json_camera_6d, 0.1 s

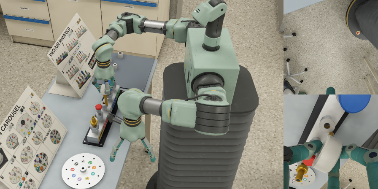R -173 -17 1724, -1 78 62, 97 15 -17, 17, tips 0 -22 146, 9 11 142, -7 11 142. L -32 196 1299, -1 73 68, 0 -68 73, 142, tips 0 82 147, 71 -41 147, -71 -41 147. Base. Camera 2190, 1 -73 -68
{"right": {"position": [-0.173, -0.017, 1.724], "rotation": [0.224, -0.606, 0.763, 0.975, 0.149, -0.168], "gripper": 0.017, "thumb": [0.000, -0.022, 0.146], "index": [0.009, 0.011, 0.142], "middle": [-0.007, 0.011, 0.142]}, "left": {"position": [-0.032, 0.196, 1.299], "rotation": [-1.000, -0.008, -0.002, 0.004, -0.683, 0.731], "gripper": 0.142, "thumb": [0.000, 0.082, 0.147], "index": [0.071, -0.041, 0.147], "middle": [-0.071, -0.041, 0.147]}, "base": [0.000, 0.000, 0.000]}

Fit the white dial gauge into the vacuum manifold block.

{"right": {"position": [-0.172, -0.016, 1.722], "rotation": [0.224, -0.606, 0.763, 0.975, 0.148, -0.168], "gripper": 0.002, "thumb": [0.000, -0.011, 0.141], "index": [0.008, 0.004, 0.140], "middle": [-0.006, 0.004, 0.140]}, "left": {"position": [-0.032, 0.196, 1.299], "rotation": [-1.000, -0.008, -0.002, 0.004, -0.681, 0.732], "gripper": 0.142, "thumb": [0.000, 0.082, 0.147], "index": [0.071, -0.041, 0.147], "middle": [-0.071, -0.041, 0.147]}, "base": [0.000, 0.000, 0.000]}
